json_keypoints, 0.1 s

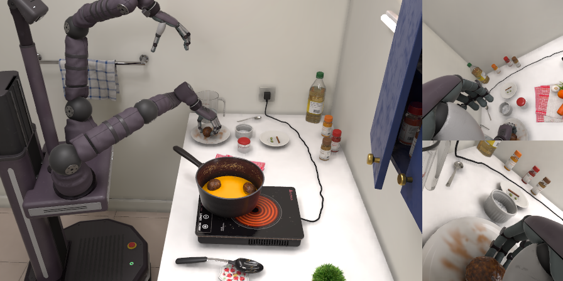R 653 269 32, 0 0 -100, 96 -27 0, 44, tips 15 10 140, 21 69 140, 4 68 140, -12 63 136, -27 66 121. L 479 97 541, 0 0 -100, -100 -10 0, 114, tips 15 24 137, 21 -109 141, 4 -109 141, -13 -110 136, -28 -111 118. Camera 418 -1484 1118, 12 83 -54, 99 -14 -1
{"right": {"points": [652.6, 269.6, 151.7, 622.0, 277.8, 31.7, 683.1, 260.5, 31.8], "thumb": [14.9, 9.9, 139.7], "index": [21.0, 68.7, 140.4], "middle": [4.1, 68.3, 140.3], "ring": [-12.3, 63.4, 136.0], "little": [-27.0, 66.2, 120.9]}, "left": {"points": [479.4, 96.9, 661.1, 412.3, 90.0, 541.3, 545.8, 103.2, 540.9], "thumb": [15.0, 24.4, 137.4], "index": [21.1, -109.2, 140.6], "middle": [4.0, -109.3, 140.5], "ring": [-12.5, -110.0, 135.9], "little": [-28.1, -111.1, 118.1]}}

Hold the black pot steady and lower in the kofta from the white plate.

{"right": {"points": [652.8, 269.6, 152.1, 629.7, 275.7, 32.1, 675.8, 262.7, 32.2], "thumb": [14.9, 15.9, 138.9], "index": [21.0, 64.9, 140.4], "middle": [4.1, 65.9, 139.4], "ring": [-12.3, 62.4, 136.0], "little": [-27.0, 65.4, 120.9]}, "left": {"points": [479.4, 96.8, 661.1, 412.3, 90.0, 541.3, 545.9, 103.2, 540.9]}}
